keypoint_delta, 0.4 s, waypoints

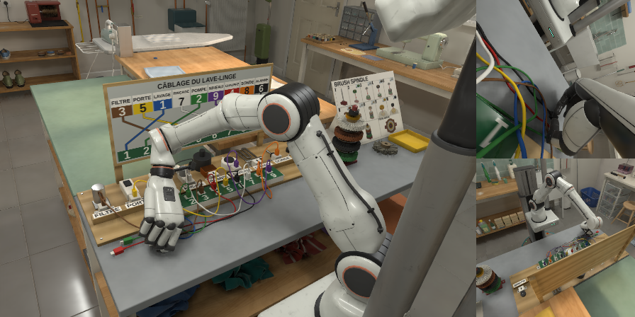R -191 725 722, -40 90 -16, 52 8 -85, 1, tips 25 49 154, 26 81 156, 9 61 101, -14 57 90, -30 56 81. Base. Camera 727, 3 51 86, 100 -6 0

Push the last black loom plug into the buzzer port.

R501496500503501493499500501t500503499i500497499m500500493r500500495l500501496 B500500500
